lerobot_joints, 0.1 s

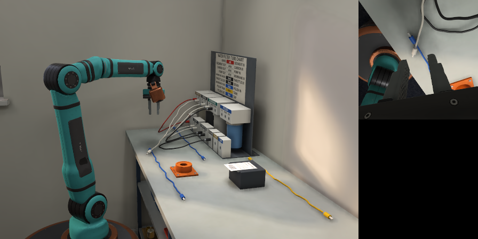R joints -34 -13 108 -5 90 140, 438 230 201, -4 -13 -99, 96 -28 0, 30. Camera -33 -1621 623, 30 92 -24, 95 -31 0
{"j1.pos": -34.0, "j2.pos": -12.8, "j3.pos": 108.2, "j4.pos": -5.1, "j5.pos": 90.4, "j6.pos": 140.4, "grip.pos": 27}

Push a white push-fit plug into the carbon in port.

{"j1.pos": -30.8, "j2.pos": -17.1, "j3.pos": 115.4, "j4.pos": -2.9, "j5.pos": 85.7, "j6.pos": 147.6, "grip.pos": 27}
